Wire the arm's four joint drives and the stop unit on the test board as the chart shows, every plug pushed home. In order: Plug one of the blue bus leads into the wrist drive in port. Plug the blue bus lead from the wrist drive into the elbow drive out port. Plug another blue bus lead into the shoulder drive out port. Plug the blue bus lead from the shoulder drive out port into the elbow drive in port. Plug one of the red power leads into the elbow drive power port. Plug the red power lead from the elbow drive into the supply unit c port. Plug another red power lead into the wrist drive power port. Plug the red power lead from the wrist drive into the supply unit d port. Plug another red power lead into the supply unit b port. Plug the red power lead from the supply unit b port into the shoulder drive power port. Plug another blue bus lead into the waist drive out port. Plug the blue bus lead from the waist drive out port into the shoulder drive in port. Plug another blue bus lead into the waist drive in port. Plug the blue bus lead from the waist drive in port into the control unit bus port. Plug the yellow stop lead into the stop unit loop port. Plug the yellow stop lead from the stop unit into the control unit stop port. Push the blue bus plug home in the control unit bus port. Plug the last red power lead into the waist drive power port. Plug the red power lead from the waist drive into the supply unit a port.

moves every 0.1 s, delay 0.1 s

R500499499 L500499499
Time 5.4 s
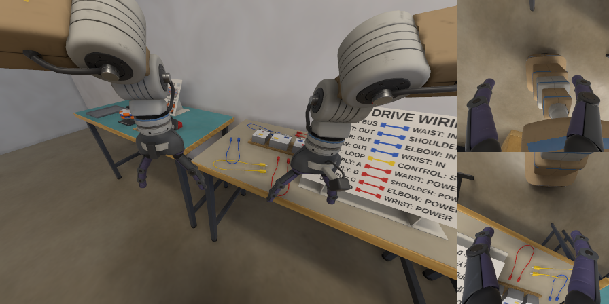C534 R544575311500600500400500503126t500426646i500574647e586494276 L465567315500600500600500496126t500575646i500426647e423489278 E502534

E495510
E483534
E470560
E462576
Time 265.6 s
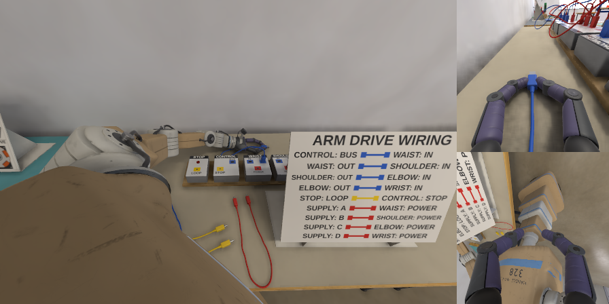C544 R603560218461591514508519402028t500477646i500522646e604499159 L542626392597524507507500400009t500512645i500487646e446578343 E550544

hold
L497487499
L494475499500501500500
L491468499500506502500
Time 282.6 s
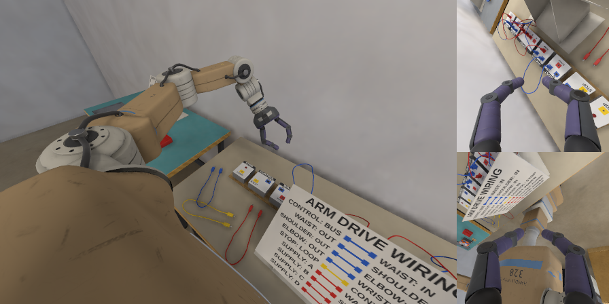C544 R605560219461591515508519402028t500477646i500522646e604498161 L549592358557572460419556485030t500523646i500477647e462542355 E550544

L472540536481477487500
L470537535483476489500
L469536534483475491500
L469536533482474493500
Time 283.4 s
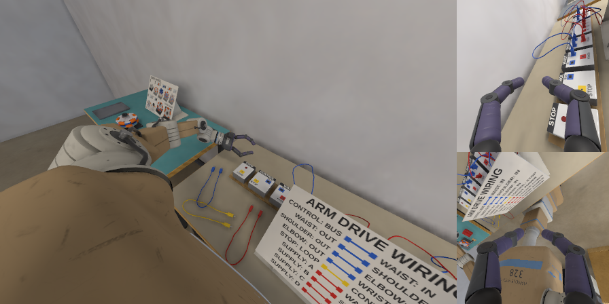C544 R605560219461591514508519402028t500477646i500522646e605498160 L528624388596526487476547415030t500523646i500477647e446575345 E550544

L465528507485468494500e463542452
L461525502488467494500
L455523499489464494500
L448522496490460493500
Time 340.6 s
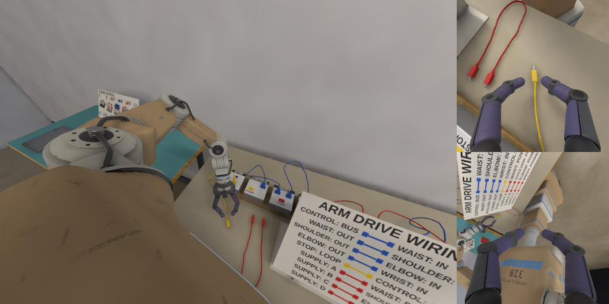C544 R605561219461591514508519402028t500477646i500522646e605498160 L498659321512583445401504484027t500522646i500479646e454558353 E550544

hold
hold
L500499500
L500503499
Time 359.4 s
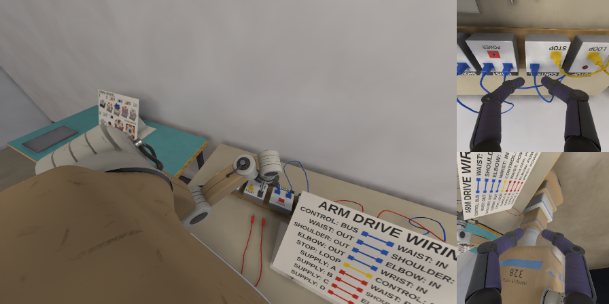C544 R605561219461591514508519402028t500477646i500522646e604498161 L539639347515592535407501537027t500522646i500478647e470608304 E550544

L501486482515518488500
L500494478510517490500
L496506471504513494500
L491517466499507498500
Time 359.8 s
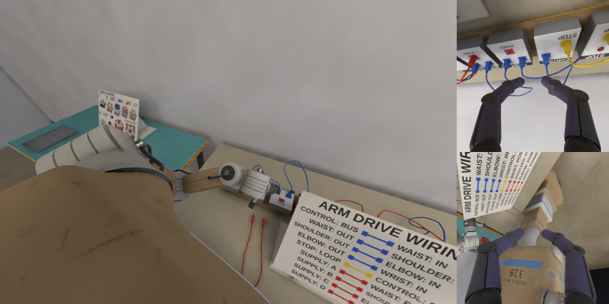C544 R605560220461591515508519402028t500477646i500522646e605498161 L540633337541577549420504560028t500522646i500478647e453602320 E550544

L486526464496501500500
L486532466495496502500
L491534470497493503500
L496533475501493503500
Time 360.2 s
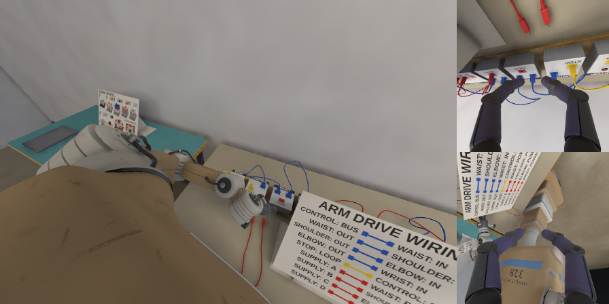C544 R605561219461591514508519402028t500477646i500522646e605498161 L536643322543578546422507562028t500522646i500478647e456593332 E550544

L500530482504495502500
L502526489504497502500
L502521495502498502500
L501515498501499501500
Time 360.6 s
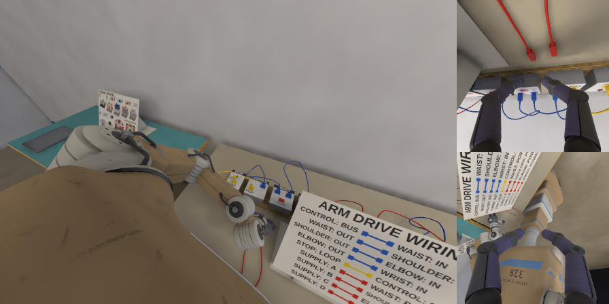C544 R605561220461591514508519402028t500477646i500522646e605498161 L535656315538577552417502556028t500522646i500478647e471592330 E550544

hold
hold
hold
hold
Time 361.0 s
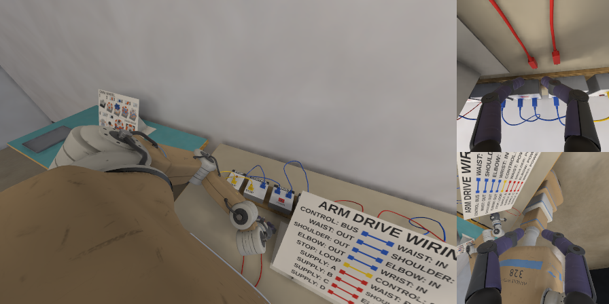C544 R605561219461591514508519402028t500477646i500522646e605498161 L536661314536576554417500555028t500522646i500478647e474592329 E550544

hold
L498500501
hold
hold
hold
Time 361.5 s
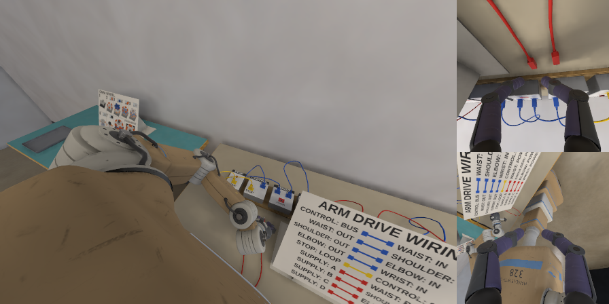C544 R605561219461591515508519402028t500477646i500522646e605498161 L536661314536577553417500555028t500522646i500478647e474592330 E550544

L500507502
L502514503
L503516504500500500500
L502516504
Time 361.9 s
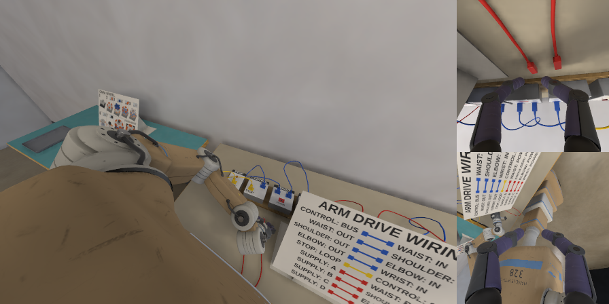C544 R605561219461591514508519402028t500477646i500522646e605498161 L537665315536576554417500555028t500522646i500478647e477591330 E550544

L501513503
L501509502i500501500
L500506501t500494498i500511496
L499504501t500496500i500505500
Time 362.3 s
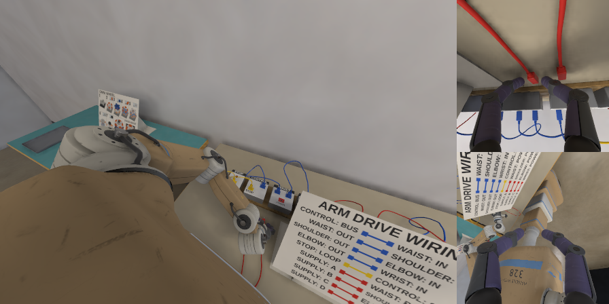C544 R605561219461591514508519402028t500477646i500522646e604498161 L538671317536577554417500555027t500522646i500478647e481590329 E550544

L499502501i500504500
Lt500498502i500501502
Lt500497501i500503501
L499501501t500496501i500504501
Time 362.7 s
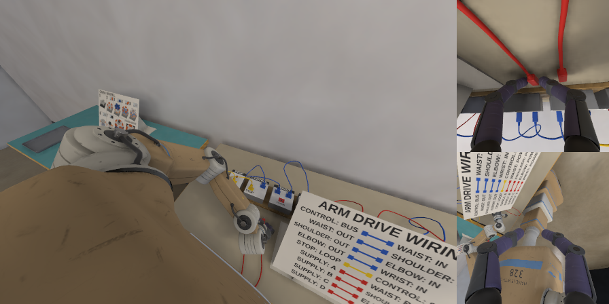C544 R605561220461591515508519402028t500477646i500522646e605498161 L538672317535577554417500555017t500518646i500484646e482590329 E550544

Lt500495500i500505500
Lt500494500i500506500
Lt500493499i500506499
Lt500493497i500510496
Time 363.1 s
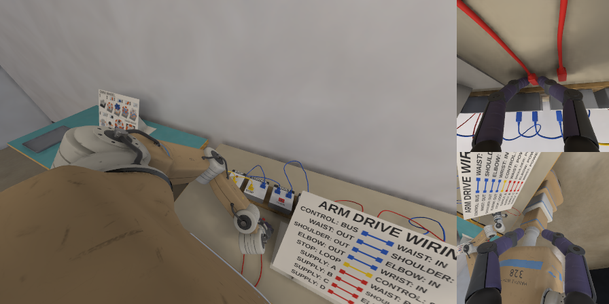C544 R605561220461591515508519402028t500477646i500522646e605498162 L538672317535576554417500555013t500516647i500487647e482590329 E550544

L500502501499500500500t500480490i500528484
L500502500t500469481i500542469
Lt500465478i500544465
Li500543467
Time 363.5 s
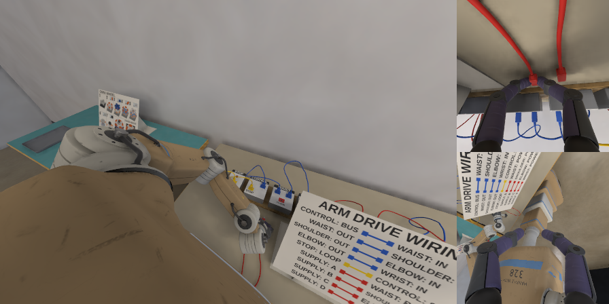C544 R605561220461591514508519402028t500477646i500522646e605498161 L538672317535577554416499555007t500514646i500491645e482590328 E550544

Lt500467479
hold
hold
L499490497
L497479496498500499500
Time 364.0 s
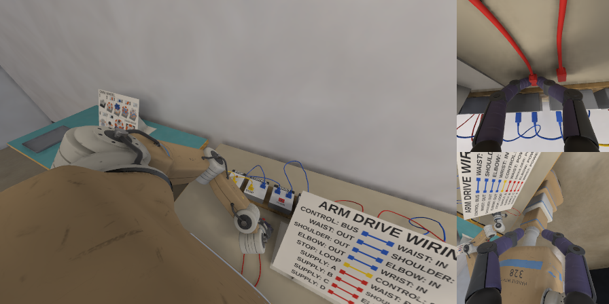C544 R605561220461591514508519402028t500477646i500522646e605498161 L538672317535577554416500555006t500513645i500491645e482590328 E550544

L495473499492499496500
L494471501484498493500
L494479503476497492500e460490521
L496489505472495493500e464490517
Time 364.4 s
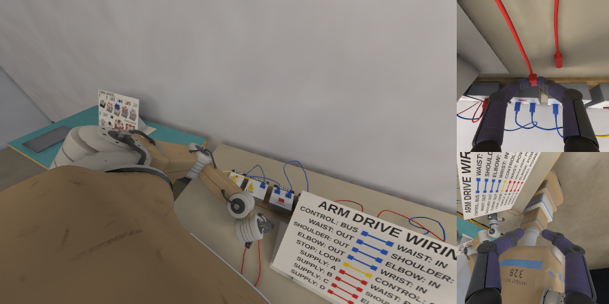C544 R605561219461591515508519402028t500477646i500522646e604498161 L536661316539583541416514552006t500513645i500491645e471589334 E550544

L498495505472492497500e476493510
L499497504473488501500e490496505
L500496504472482503500e500495504
L502494504471477503500
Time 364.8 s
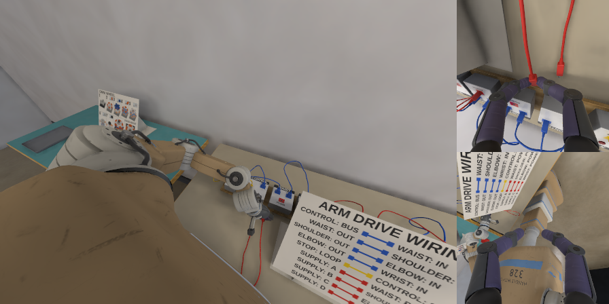C544 R605561219461591514508519402028t500477646i500522646e605498161 L536660317539591514412533533006t500513645i500491645e461587338 E550544

L505491505471473501500
L507487505471471499500
L510482505472472494500
L513477505473473489500
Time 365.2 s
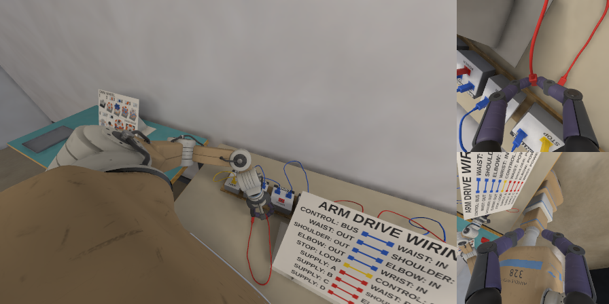C544 R605561219461591514508519402028t500477646i500522646e605498161 L539655318539591486410536476006t500513645i500491645e459585339 E550544

L514472507473473487500
L515467510474472486500
L516465513477470486500
L518466516481468486500
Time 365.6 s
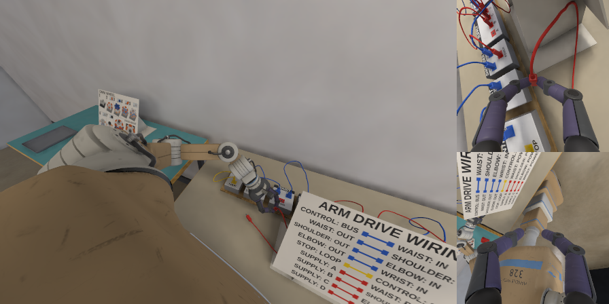C544 R605561219461591514508519402028t500477646i500522646e605498161 L546643322563574476437531429006t500513645i500491645e449585339 E550544

L518472518485466487500
L518481519488464490500e490517482
L517494517488463495500e503522479
L517505516487463499500e515526475
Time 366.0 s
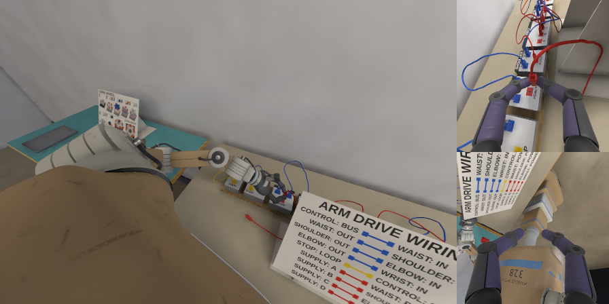C544 R605560219461591514508519402028t500477646i500522646e605498161 L555633331581559499485519403006t500513645i500491645e441590333 E550544

L515515514489468502500e522525474
L513521511492472504500e525522475
L508523506495481504500
L503521503498489503500
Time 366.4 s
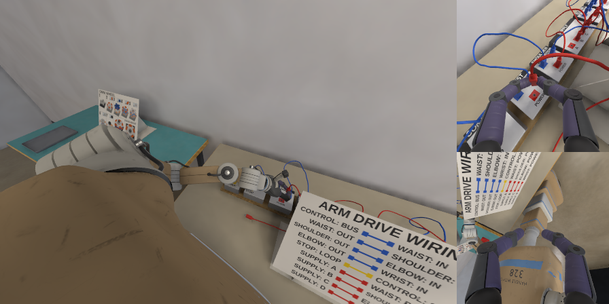C544 R605560220461591514508519402028t500477646i500522646e605498161 L561640337574563523528503404006t500513645i500491645e449599324 E550544

L500513500
hold
Lt500469481i500540471
L499499500t500474486i500534479
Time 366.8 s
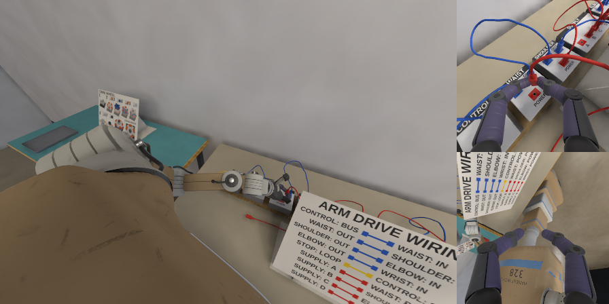C544 R605560219461591514508519402028t500477646i500522646e605498161 L562644338571565527534503406006t500513645i500491645e452602320 E550544

L499501500t500480490i500526486
L496508499501500500500t500484493i500521490
L493515498
L492515497502499500500
L493512498
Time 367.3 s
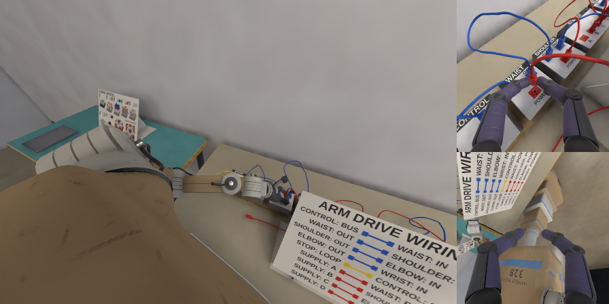C544 R605560219461591514508519402028t500477646i500522646e605498161 L561647338571565528534504406007t500514645i500490646e451602319 E550544

L496509499
L498507499
L499505500
L499505500
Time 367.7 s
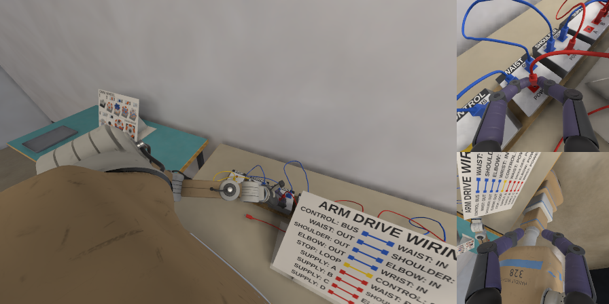C544 R605560219461591515508519402028t500477646i500522646e605498161 L559653338571564529534505406007t500514646i500490646e450603317 E550544

L499504499
L498505498t500481491i500524488
L499504499t500478489i500528484
Lt500475486i500533480
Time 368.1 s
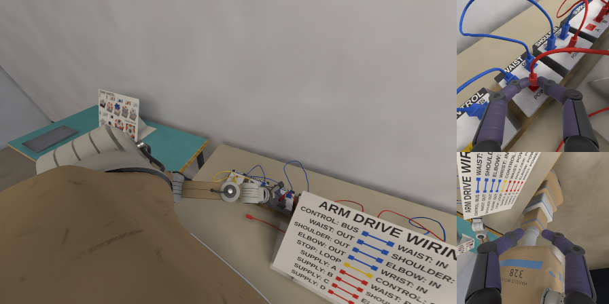C544 R605560220461591514508519402028t500477646i500522646e605498161 L559654338571564530535505406007t500514646i500490646e451604317 E550544

Lt500472484i500537476
Lt500470482i500540472
L499503499t500468479i500544467
L500506499
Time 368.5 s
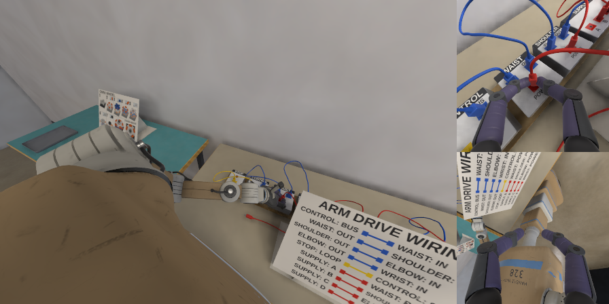C544 R605561220461591514508519402028t500477646i500522646e605498162 L559655338571564530535505406006t500513645i500490646e451604317 E550544

L501509500
L501511500t500469480i500544467
L501513500
L500513499
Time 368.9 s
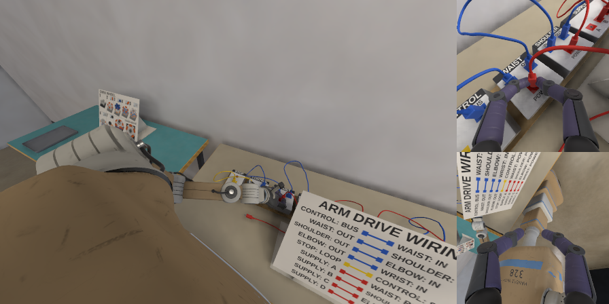C544 R606560220461591515508519402028t500477646i500522646e605498162 L560656338572563530535505406006t500511644i500489646e452604317 E550544

L498512499t500470482i500545466
L497512499
L496511499
L496509499
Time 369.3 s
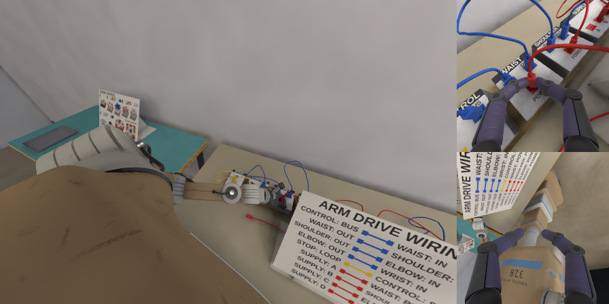C544 R606561220461591515508519402028t500477646i500522646e606498163 L561656338572563530535505406006t500510643i500488646e452604317 E550544

L496506500
L496505500e501498504
Le501498503
hold
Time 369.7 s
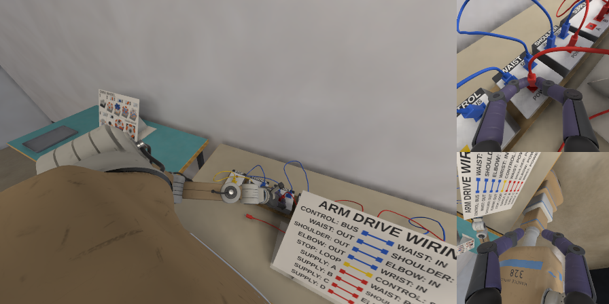C544 R606561220461591514508519402028t500477646i500522646e605498162 L560656338571563530535505406006t500511643i500489646e451604317 E550544

hold
L499506500
L501508500
L502510500
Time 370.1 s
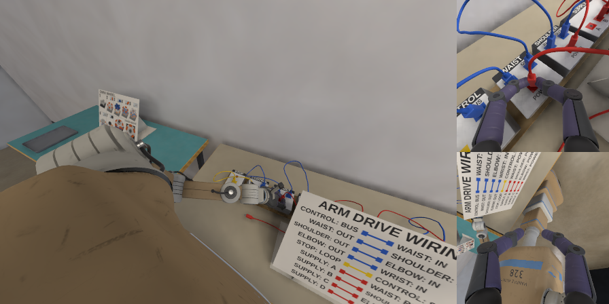C544 R605561220461591515508519402028t500477646i500522646e605498162 L560656338571563530535505406006t500511643i500489646e452604317 E550544

L502512500
L501512499
L500512498
L499512498
